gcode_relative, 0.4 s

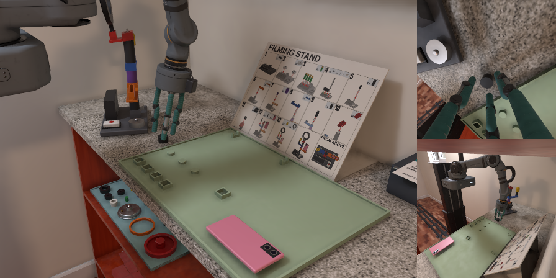R 490 134 915, -19 9 -98, 98 3 -19, 50. Camera -2 -810 1386, 52 74 -43, 82 -57 -1

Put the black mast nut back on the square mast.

G91 G1 X-1.9 Y1.0 Z-13.0
